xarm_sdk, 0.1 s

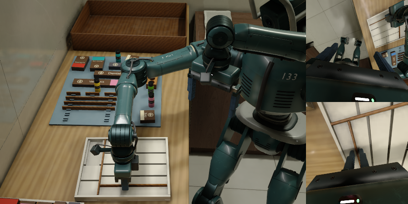R 563 -234 29, -1 0 -100, -79 -61 0, 16. L 414 -44 348, 0 0 -100, 0 -100 0, 110. Base. Camera 1110 297 956, -62 -48 -62, -61 80 0
right.set_servo_cartesian([562.9, -233.8, 29.4, 179.8, 0.2, -52.5])
right.set_gripper_position(121)
left.set_servo_cartesian([414.5, -44.1, 347.8, 180.0, 0.0, 0.1])
left.set_gripper_position(850)
base.move(0.0, 0.0, 0.0)

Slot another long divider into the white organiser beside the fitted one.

right.set_servo_cartesian([562.9, -233.8, 32.3, 179.8, 0.2, -52.5])
base.move(0.2, 0.1, 0.0)
